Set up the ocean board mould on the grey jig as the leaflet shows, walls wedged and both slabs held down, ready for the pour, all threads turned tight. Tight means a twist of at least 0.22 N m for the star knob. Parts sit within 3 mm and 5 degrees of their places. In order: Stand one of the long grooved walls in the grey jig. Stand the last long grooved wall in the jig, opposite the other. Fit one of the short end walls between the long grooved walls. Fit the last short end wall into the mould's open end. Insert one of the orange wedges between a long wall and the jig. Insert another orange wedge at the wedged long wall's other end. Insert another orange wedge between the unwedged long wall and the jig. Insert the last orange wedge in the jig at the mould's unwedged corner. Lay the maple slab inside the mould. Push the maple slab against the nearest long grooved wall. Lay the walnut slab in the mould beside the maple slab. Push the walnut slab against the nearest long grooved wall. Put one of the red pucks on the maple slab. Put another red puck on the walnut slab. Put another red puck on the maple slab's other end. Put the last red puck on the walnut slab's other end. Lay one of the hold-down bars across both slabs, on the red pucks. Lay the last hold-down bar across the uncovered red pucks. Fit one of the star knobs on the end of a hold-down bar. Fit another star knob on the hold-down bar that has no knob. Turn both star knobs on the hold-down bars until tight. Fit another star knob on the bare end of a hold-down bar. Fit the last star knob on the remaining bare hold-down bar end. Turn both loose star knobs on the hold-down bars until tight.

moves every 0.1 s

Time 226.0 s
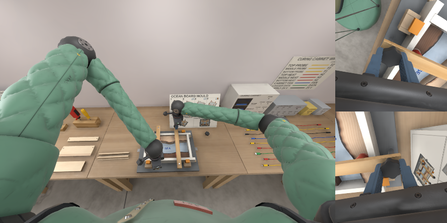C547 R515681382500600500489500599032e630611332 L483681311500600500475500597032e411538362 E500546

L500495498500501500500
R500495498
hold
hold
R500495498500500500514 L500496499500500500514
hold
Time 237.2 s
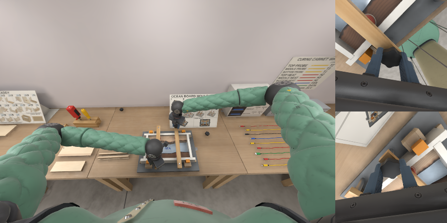C547 R516682382500600501579500439032e626576348 L483682311500600500548500412032e359616319 E500546

R501499499500559500500 L500499499500560500500
R501499499500558500500e502517495 L500499499500559500500e507466526
R501499499500559500500 L500499499500559500500
R502499499500559501500 L500499499500560500500
R502499498500558501500e501517494 L500499500500559500500e511464525
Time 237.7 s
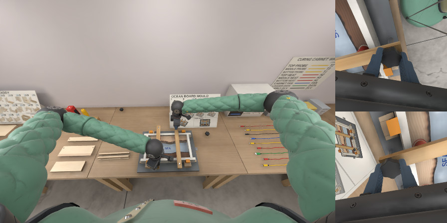C547 R516682382500600500485500401032e629584345 L483682311500600500445500416032e363600332 E500546

R502499498500558501500 L500499500500558500500
R502499498500558501500 L500499500500558500500
R502499498500559501500 L500499500500560500500e517461524
R501499498500559500500 L500499500500559500500
R501499497500560500500e500518493 L500499500500560500500
